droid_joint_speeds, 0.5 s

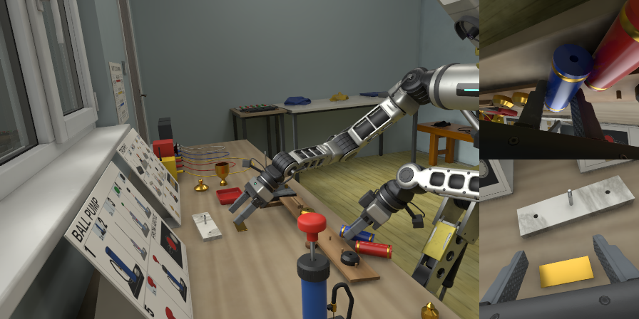R joints 36 34 -34 76 -164 52 39, 647 -339 41, 75 -16 -64, -21 -98 0, 80. L joints 63 22 -93 103 -144 49 -139, 436 -80 36, 40 -54 -74, 80 60 1, 29. Torso joints 338. Base. Camera 994 579 463, -37 -90 -25, -91 40 -8

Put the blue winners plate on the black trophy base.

[0.00, 0.00, 0.00, 0.00, 0.00, 0.00, 0.00, 0.27, 0.12, 0.01, 0.06, 0.12, 0.13, 0.12, 0.01, 0.99, 0.000, 0.000, 0.000, 0.000]
